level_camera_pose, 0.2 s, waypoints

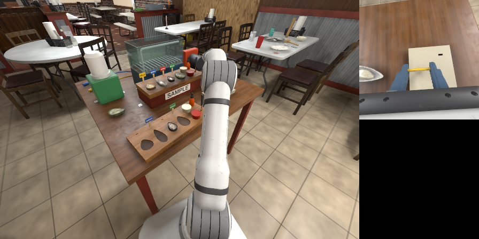R 272 423 838, 50 78 38, 60 0 -80, 39. Base. Camera 498, 0 68 74, 100 0 0
R568606460550578538560500420039 B500500500

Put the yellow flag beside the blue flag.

R568603460550578538560500420036
